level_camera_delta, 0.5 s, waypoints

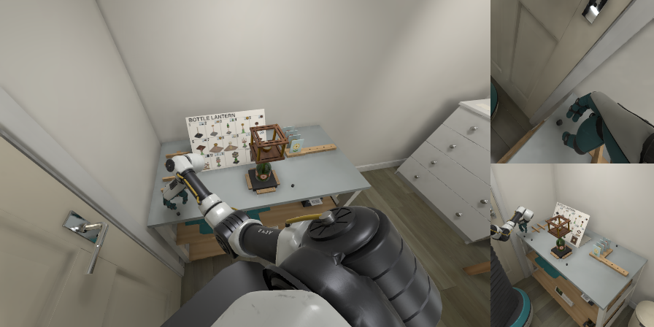R -278 677 387, 0 100 0, -90 0 -44, 26, tips 15 26 124, 24 67 125, 6 67 125, -10 40 66, -21 39 59. Base. Head -41 46. Camera 1476, 1 73 68, 100 -1 0

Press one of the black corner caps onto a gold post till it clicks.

R480521489501498500501t500501500i499501500m500500500r500500500 B500500500
